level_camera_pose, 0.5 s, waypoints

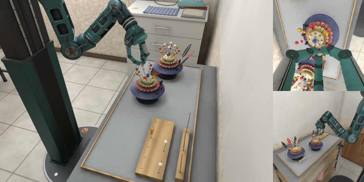R 17 462 782, 23 97 -10, -66 23 72, 7, tips 0 -11 152, 11 7 152, -10 6 152. Base. Camera 675, -1 63 78, 100 1 0
R504615446523597490434523572007t500500500i500500500m500500500 B500500500

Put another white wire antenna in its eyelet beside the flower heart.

R505617445523597490434523572000t500509495i487492492m513494493
